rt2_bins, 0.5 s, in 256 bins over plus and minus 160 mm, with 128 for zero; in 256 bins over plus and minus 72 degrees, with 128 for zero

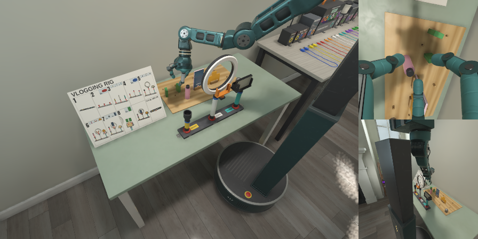R 535 243 189, 26 -1 -97, 76 -62 21, 50, tips 0 -34 153, 28 16 153, -29 16 152. Base. Camera -63 873 846, 45 -47 -76, -72 -69 0

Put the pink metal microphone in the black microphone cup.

0 126 98 113 132 142 58 169 128 128 128 128 128 128 128 128 128 128 128 128
